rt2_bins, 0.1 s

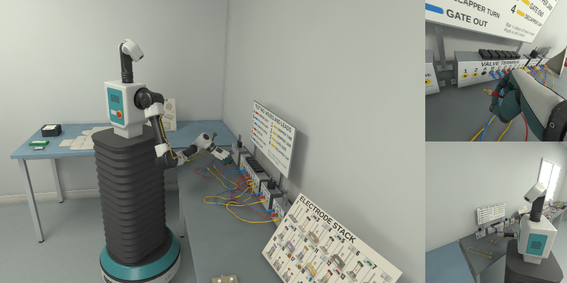R 350 -477 79, 35 -17 -92, 7 -98 20, 0, tips 18 35 106, 19 56 108, 6 45 62, -10 43 55, -22 42 51. Base. Camera -957 -1332 846, 74 56 -37, 61 -79 4

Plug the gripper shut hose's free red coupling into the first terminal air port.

0 129 122 125 123 124 102 255 128 128 128 128 128 128 128 128 128 128 128 128 128 128 128 128 128 128
